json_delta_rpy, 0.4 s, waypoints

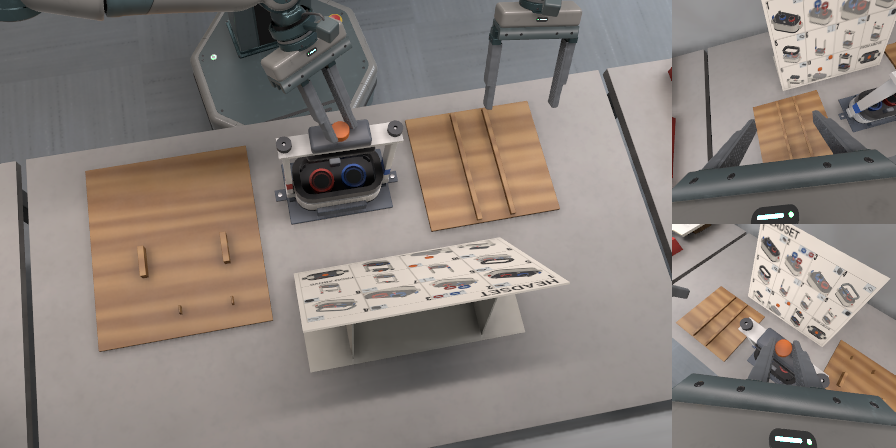R 628 -71 266, 56 19 -80, 32 -95 0, 30. L 666 257 222, 55 -18 -82, -30 -95 0, 105. Camera 1052 -258 1218, -27 12 -95, 35 94 2

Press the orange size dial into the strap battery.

{"right": {"position": {"x": -0.4, "y": -1.3, "z": -17.7}, "rotation": {"roll": -0.2, "pitch": 0.3, "yaw": -0.1}, "grip": 0.15}, "left": {"position": {"x": 0.4, "y": -0.1, "z": -0.4}}}
